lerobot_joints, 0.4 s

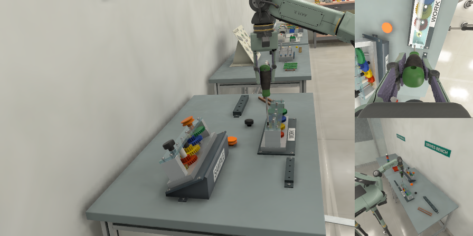R joints -67 122 69 84 59 111 -112, 676 128 273, 0 1 -100, -99 13 0, 33. Torso joints 604. Base. Camera 915 1337 568, 5 -95 -32, -99 -2 -11
{"j1.pos": -66.7, "j2.pos": 121.6, "j3.pos": 68.9, "j4.pos": 84.3, "j5.pos": 58.8, "j6.pos": 111.2, "j7.pos": -111.8, "grip.pos": 27, "t1.pos": 604.3, "forward.pos": 0.0, "left.pos": 0.0, "turn_left.pos": 0.0}

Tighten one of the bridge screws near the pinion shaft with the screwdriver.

{"j1.pos": -64.9, "j2.pos": 116.5, "j3.pos": 64.2, "j4.pos": 85.3, "j5.pos": 63.1, "j6.pos": 115.5, "j7.pos": -68.6, "grip.pos": 0, "t1.pos": 604.8, "forward.pos": 0.0, "left.pos": 0.0, "turn_left.pos": 0.0}
